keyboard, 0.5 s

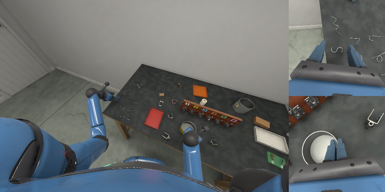R 346 713 217, 51 77 38, 60 0 -80, 7. L -248 686 519, 43 77 48, 75 0 -67, 64. Base. Camera 745, 0 80 60, 100 0 0

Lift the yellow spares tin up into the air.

R> a16 r52 w17 q3 x7
